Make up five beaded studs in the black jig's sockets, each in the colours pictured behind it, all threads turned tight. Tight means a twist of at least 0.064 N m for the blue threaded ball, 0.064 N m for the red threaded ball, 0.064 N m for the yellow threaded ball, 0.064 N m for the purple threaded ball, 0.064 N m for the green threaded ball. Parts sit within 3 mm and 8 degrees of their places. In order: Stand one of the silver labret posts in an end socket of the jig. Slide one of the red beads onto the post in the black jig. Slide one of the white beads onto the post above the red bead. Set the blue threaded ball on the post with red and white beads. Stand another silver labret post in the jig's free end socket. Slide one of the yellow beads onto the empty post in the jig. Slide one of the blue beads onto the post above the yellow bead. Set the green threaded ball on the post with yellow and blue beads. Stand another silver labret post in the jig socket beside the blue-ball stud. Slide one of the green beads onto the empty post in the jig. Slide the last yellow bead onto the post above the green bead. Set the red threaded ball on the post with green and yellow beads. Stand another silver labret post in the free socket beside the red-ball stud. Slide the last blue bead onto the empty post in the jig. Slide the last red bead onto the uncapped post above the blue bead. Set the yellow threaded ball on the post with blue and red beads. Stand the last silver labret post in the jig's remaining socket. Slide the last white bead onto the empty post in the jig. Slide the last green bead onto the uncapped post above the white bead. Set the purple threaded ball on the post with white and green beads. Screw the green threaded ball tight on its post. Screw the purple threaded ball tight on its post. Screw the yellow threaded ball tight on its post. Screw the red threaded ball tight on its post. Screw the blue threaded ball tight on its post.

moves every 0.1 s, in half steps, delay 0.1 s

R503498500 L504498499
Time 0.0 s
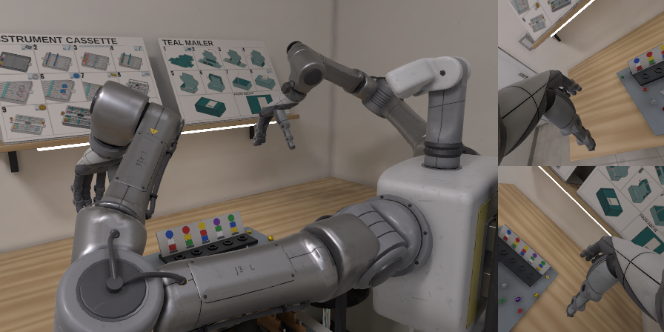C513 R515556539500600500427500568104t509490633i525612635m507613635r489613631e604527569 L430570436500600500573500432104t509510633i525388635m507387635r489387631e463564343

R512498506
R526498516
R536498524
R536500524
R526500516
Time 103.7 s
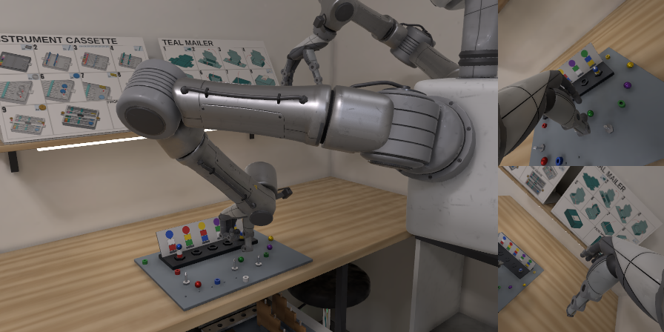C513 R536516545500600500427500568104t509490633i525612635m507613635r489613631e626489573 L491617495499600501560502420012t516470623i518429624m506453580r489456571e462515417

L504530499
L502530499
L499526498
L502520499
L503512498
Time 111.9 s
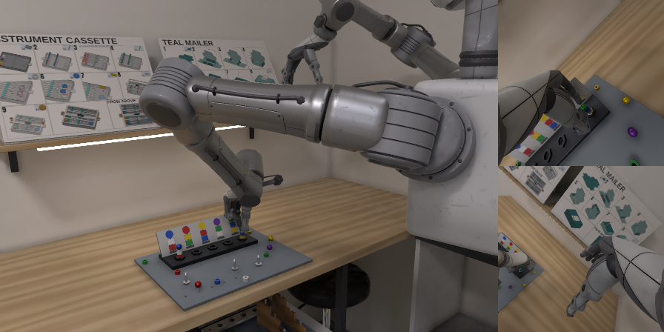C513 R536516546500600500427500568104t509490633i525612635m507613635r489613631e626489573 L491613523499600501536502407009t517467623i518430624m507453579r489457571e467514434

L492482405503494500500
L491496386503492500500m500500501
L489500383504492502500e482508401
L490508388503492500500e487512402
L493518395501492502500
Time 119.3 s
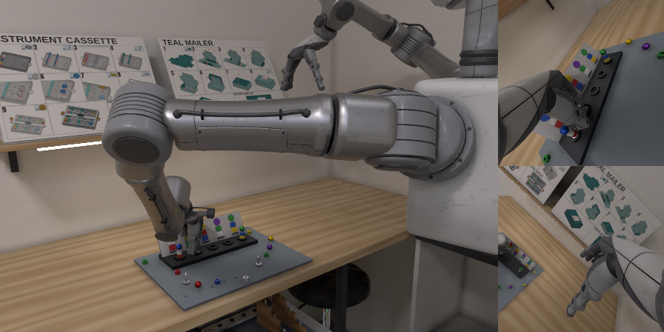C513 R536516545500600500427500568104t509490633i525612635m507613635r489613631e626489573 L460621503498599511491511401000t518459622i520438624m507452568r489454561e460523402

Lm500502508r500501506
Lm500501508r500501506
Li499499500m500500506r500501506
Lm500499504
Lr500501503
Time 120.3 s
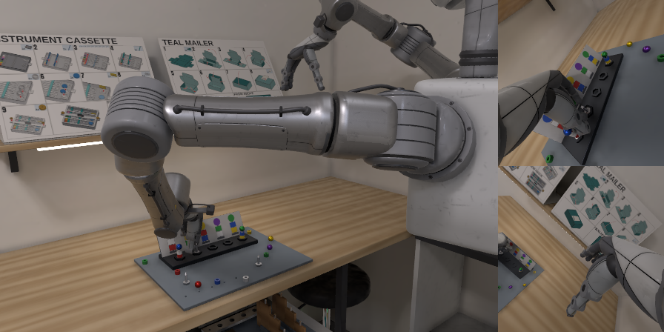C513 R536516545500600500427500568104t509490633i525612635m507613635r489613631e626489573 L460617503498599511490511401010t517468622i518430623m507453580r489456571e460520402

L440436484493498497500
L419458479493496497500
L408480477493496497500
L403496477493498500500
L415518479493498500500
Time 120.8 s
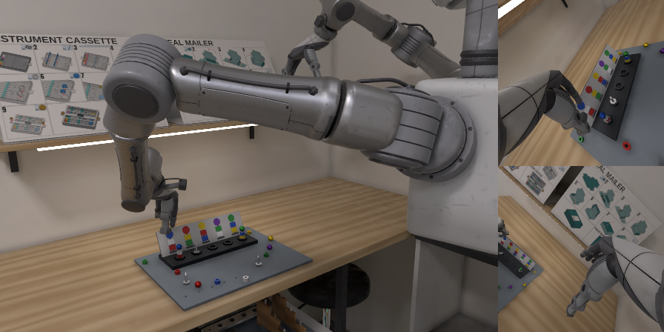C513 R537516545500600500427500568104t509490633i525612635m507613635r489613631e626489573 L442604499500600506494506400010t517468622i518430623m507453580r489456571e462506403

L437544483
L463556489497498500500
L487552495
L499534498
hold
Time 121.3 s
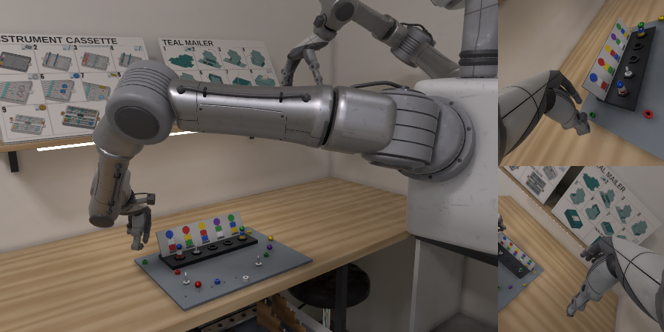C513 R536516545500600500427500568104t509490633i525612635m507613635r489613631e626489573 L427616495501600502495502400010t517468622i518430623m507453580r489456571e461517408

hold
hold
L502498499
L502506499
L502516499
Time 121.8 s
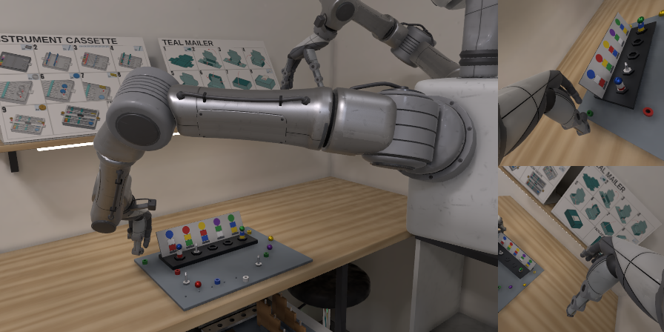C513 R536516545500600500427500568104t509490633i525612635m507613635r489613631e626489573 L427617495500600502495502400010t517468622i518430623m507453580r489456571e461518408

L503526498
L503532498
L503530500
L503524500
L504514499
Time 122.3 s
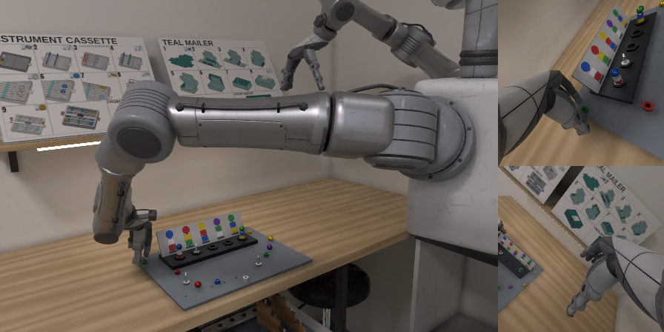C513 R536516545500600500427500568104t509490633i525612635m507613635r489613631e626489573 L427624495500600502495502400010t517468622i518430623m507453580r489456571e460524409

L503508498
L502502499
hold
hold
Lt500499500i500501500
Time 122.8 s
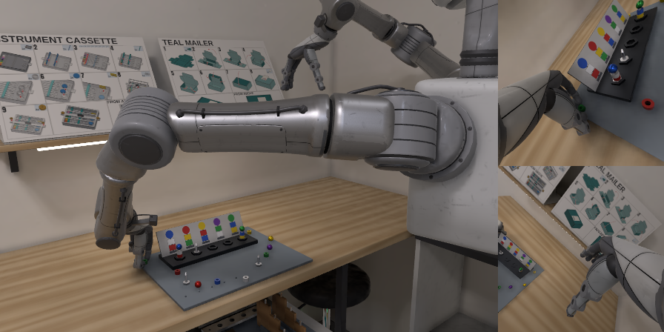C513 R537516545500600500427500568104t509490633i525612635m507613635r489613631e626489573 L427626495500600502495502400010t517468622i518430623m507453580r489456571e460526409

Lt500496500i500504500
hold
Lt501495500
Lt501495500i501504500
Li501504500
Lt501496500i501504500
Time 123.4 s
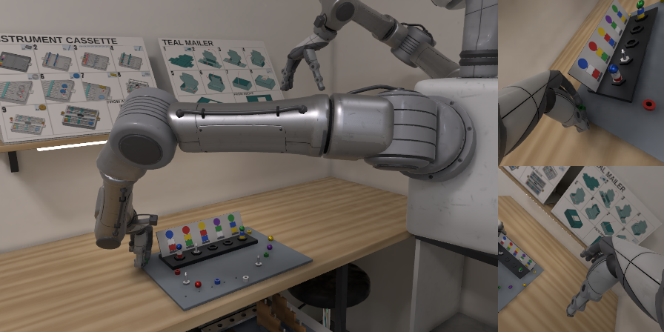C513 R537516545500600500427500568104t509490633i525612635m507613635r489613631e626489573 L427626496500600502495502400003t518462622i518433623m507453580r489456571e460526409

Lt501495500i500505500
L502502496t500499500i500501500
Lt500497499i500504499m500500498r500500499
L502498496t500497498i501505498m500500496r500500497
L502474496t500495498i501506498
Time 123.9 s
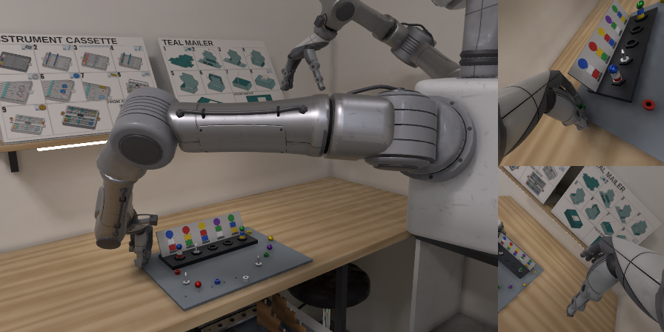C513 R537516545500600500427500568104t509490633i525612635m507613635r489613631e626489573 L428626495500600502495502400000t518460622i518434624m507453578r489456570e460525409

L500442497t500496499m500500497r500500497
L504412499m500500497r500500497
L514402502m500500497r500500497
L547426508t500495498m500500497r500500497e509442491
L580458517500502500500t500495498m500500497r500499497e508456494
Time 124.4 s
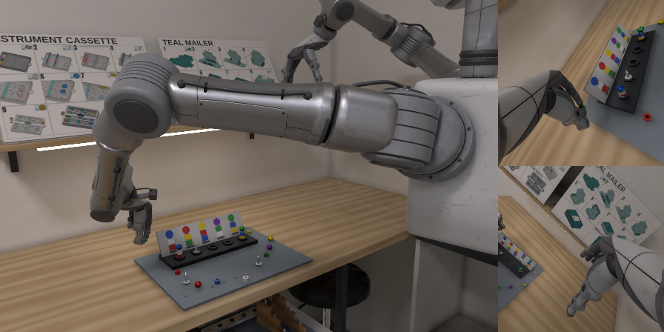C513 R537516545500600500427500568104t509490633i525612635m507613635r489613631e626489573 L431607496500600502495502400000t518460622i519435623m507453573r490456565e462510406

L599484523e506470505
L605496524t500495498m500499498r500499498e506478515
L601516522499502498500e502498520
L591530519
L562540512500502500500
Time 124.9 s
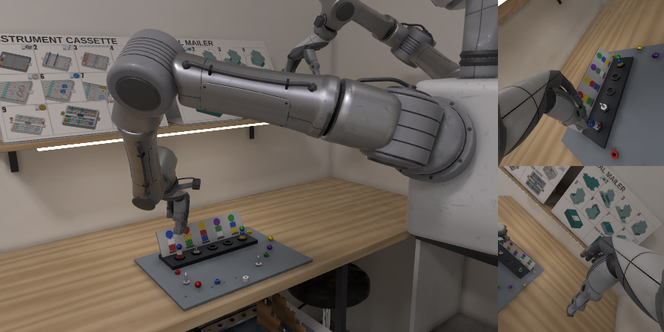C513 R537516545500600500427500568104t509490633i525612635m507613635r489613631e626489573 L455608501500600502494502400000t518460622i519435623m507452570r489455562e463504407

L531538505
L510524500
hold
hold
Lt500496499m500500499r499499499
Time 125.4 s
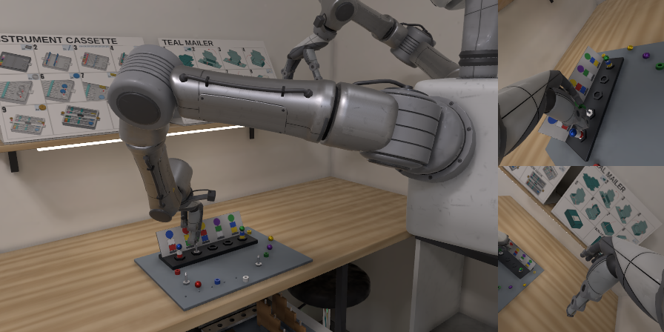C513 R536516545500600500427500568104t509490633i525612635m507613635r489613631e626489573 L461614503500600502493502400000t518460622i519435623m507452570r489455562e462510409

L502498499
hold
L500500500
L500502500
L502504499
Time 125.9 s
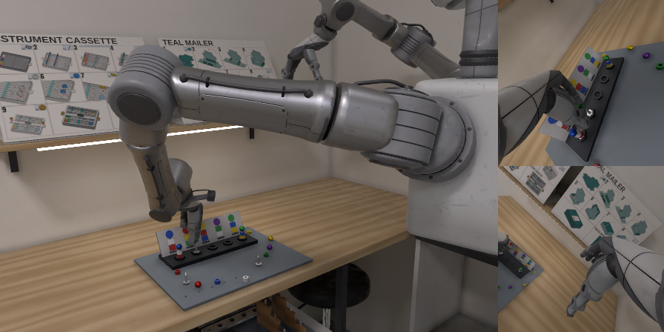C513 R536516545500600500427500568104t509490633i525612635m507613635r489613631e626489573 L461614503500600502493502400000t518460622i519435623m507452569r489454562e462510409

L503506498
L502510499
L502516499
L502520499
L502522499
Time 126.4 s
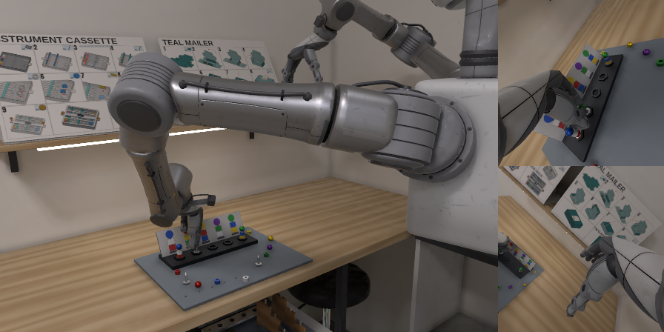C513 R536516545500600500427500568104t509490633i525612635m507613635r489613631e626489573 L461618503500600502493502400000t518460622i519435623m507452569r489454561e462512409

L502518499
L502512499
L502504499
hold
hold
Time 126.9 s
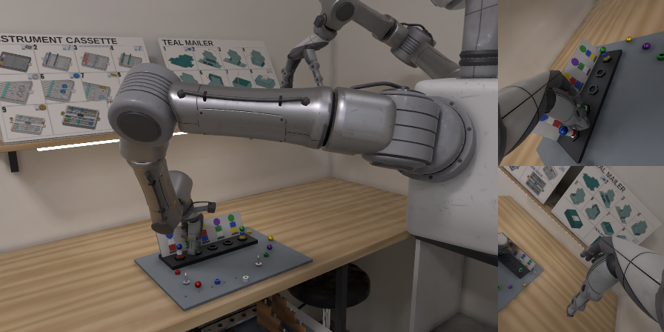C513 R536516545500600500427500568104t509490633i525612635m507613635r489613631e626489573 L461621503500600502493502400000t518460622i519435623m507452569r489454561e461516410

hold
Lt500497499i501504499
Lt500499500i500501500
Lt500501500i500499500
hold
Lt500501500i500499500
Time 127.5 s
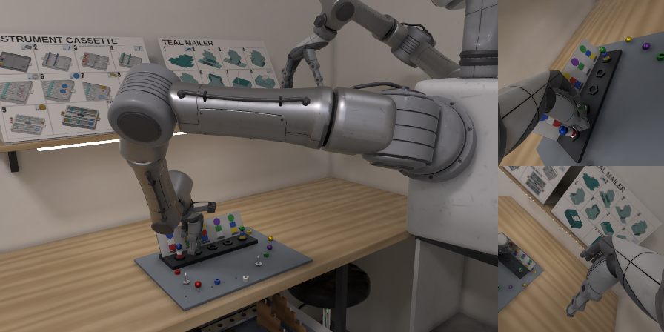C513 R536516545500600500427500568104t509490633i525612635m507613635r489613631e626489573 L461621503500600502493502400002t518461622i519434624m507452569r489454561e461516409

Li500499500
Lt499503500i499496500
Lt499507499i499494500m500501503r500501503
Lt499508499i499494500m500501506r500501505
Lt499505500m500500507r501502507
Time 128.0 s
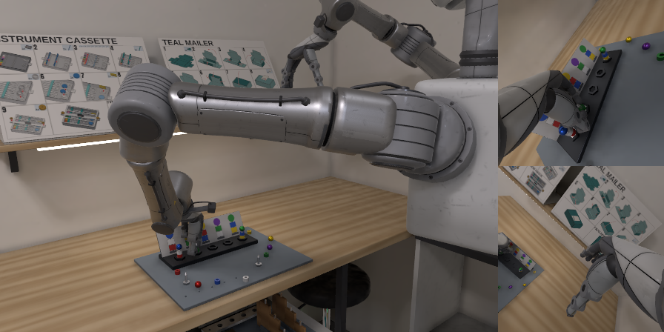C513 R536516545500600500427500568104t509490633i525612635m507613635r489613631e626489573 L461622503500600502493502400009t517466622i518430623m507453571r489455563e461517409

Lt500501500i500501500m500500507r501501506
Lr500501504
L502492499t500499500i500503500m500500503r500501503
L504470499499494506500
L509446506501488512500r500500501
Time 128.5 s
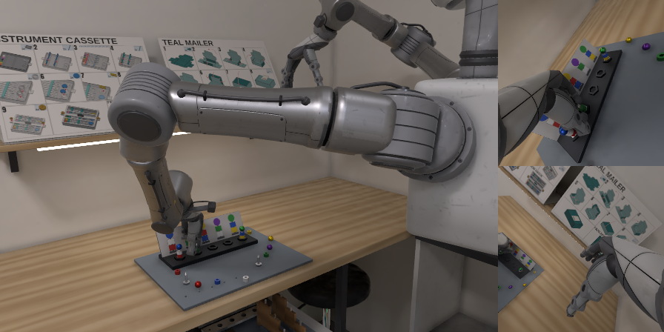C513 R536516545500600500427500568104t509490633i525612635m507613635r489613631e626489573 L461621503499600502493502400011t517469622i518430623m507453579r489457571e461516409

L524428520501482519500
L540424536499478523500
L555440554497476527500
L565464569495476528500e550440621
L570484576495476528500e548480625
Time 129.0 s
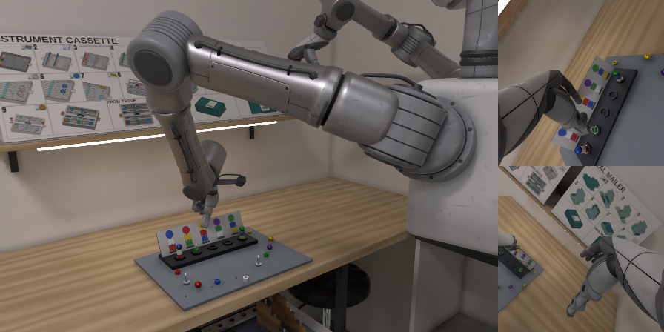C513 R537516545500600500427500568104t509490633i525612635m507613635r489613631e626489573 L470604514478598499514502401011t517468622i518430623m507453579r489457571e470493427

L573496576494474526500e547510623
L576500576494474526500e548532620
L576502576491476526500e561536626
L574504578490476527500e586526633
L573510576490476524500e602526631
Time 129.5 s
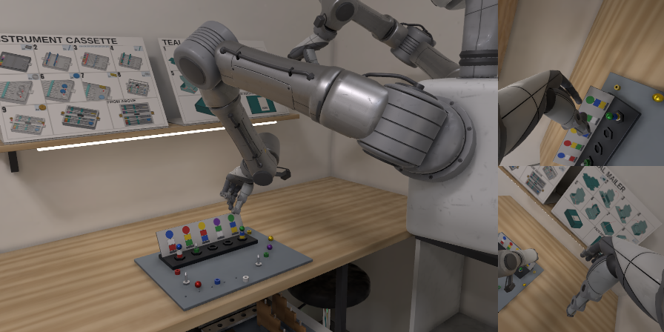C513 R536516545500600500427500568104t509490633i525612635m507613635r489613631e626489573 L486603532461591487534501406011t517468622i518430623m507453579r489457571e481497452

L556536556493482517500e584544602
L535558532496490512500
L515560511499496506500
L504544502
L500524497
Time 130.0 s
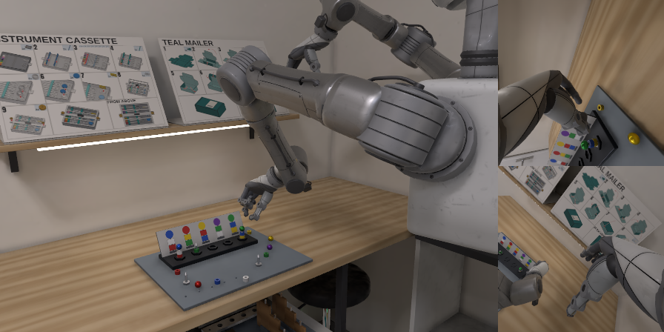C513 R537516546500600500427500568104t509490633i525612635m507613635r489613631e626489573 L496614542452585477545501411011t517468622i518430623m507453580r489457571e498507474

hold
hold
hold
hold
hold
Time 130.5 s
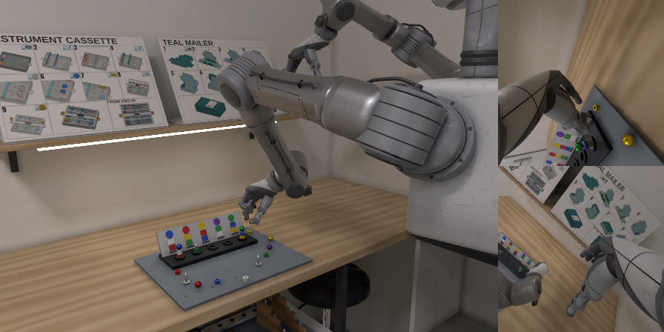C513 R537516546500600500427500568104t509490633i525612635m507613635r489613631e626489573 L496616542452585478544501410011t517468622i518430623m507453580r489457571e498510475

L498498497
L498498494
hold
hold
hold
L499510498
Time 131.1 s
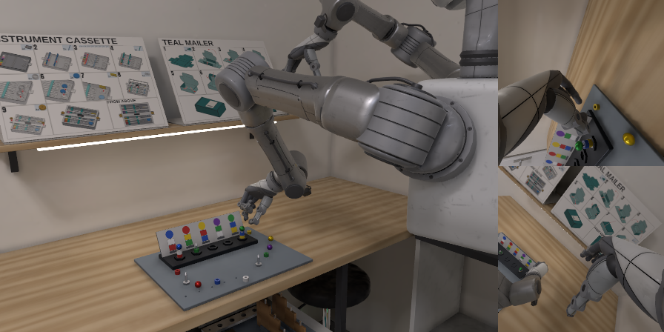C513 R537516545500600500427500568104t509490633i525612635m507613635r489613631e626489573 L495616542452585478544501410011t517468622i518430623m507453580r489457571e498510475

L500524500
L502532499
L500530497
L500526497e494544502
L499520498501500502500e490538497
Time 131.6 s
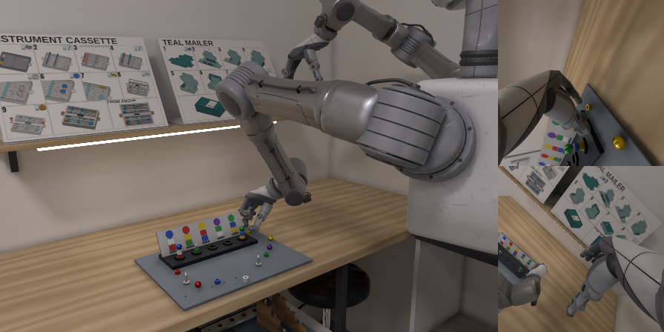C513 R537516546500600500427500568104t509490633i525612635m507613635r489613631e626489573 L495622542452585477545501410011t517468622i518430623m507453580r489457571e498515476

L499514496e493528497
L500506497e497516500
hold
hold
L500502497i500500501
